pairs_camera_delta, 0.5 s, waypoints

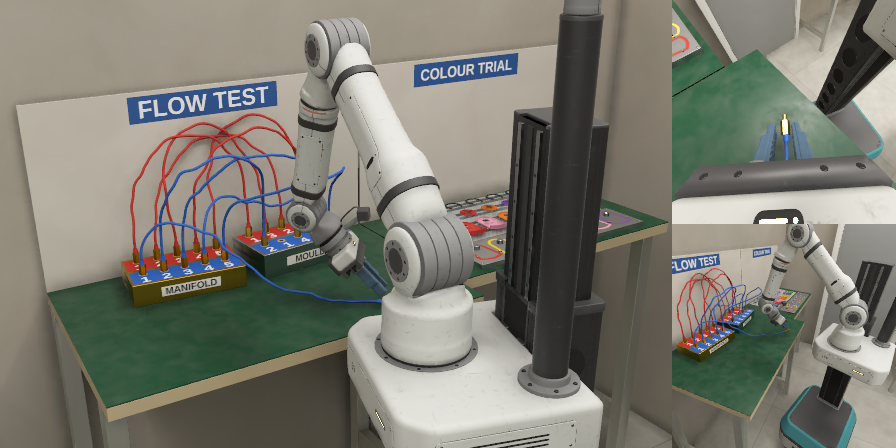R 92 131 1616, 68 70 20, -9 35 -93, 21. Base. Camera 1532, -2 -94 -35

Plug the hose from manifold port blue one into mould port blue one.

position x=+6 y=+25 z=+8 rotation rx=+0.0 ry=+0.7 rz=+0.6 | base forward=+0 left=+0 turn_left=+0.0
